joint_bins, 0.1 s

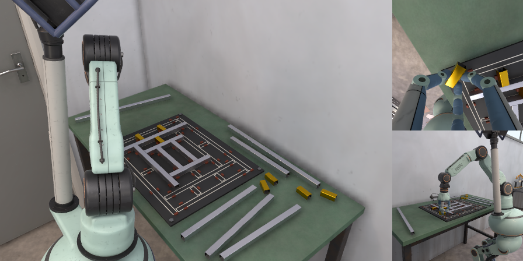R joints -70 31 94 -13 51 129, 168 499 60, 0 1 -100, 62 -79 -1, 19, tips 0 -23 148, 12 8 147, -12 8 147. Torso joints 180. Base. Camera -239 -674 844, 49 67 -56, 79 -61 -3

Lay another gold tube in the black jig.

132 118 145 127 120 138 7 128 128 128 128 128 128 128 128 128 128 128 128 128
